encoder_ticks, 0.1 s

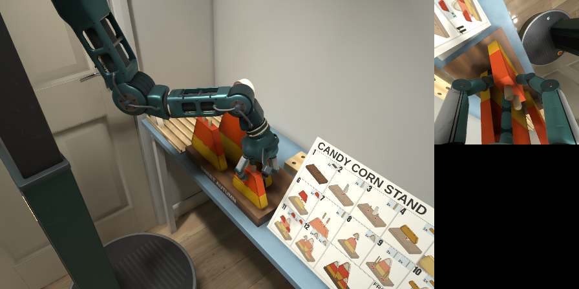R joints 52 12 86 -4 -66 -163, 338 -319 138, 2 16 -99, -39 91 14, 38, tips 0 -27 152, 24 14 152, -23 13 151. Torso joints 827. Base. Camera -182 -746 780, 52 58 -63, 73 -68 -2
2644,2183,3026,1997,1300,198,38,0,-27,152,24,14,152,-23,13,151,827,0,0,2048

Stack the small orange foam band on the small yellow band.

2644,2182,3026,1997,1301,198,47,0,-32,153,27,16,152,-28,16,152,827,0,0,2048
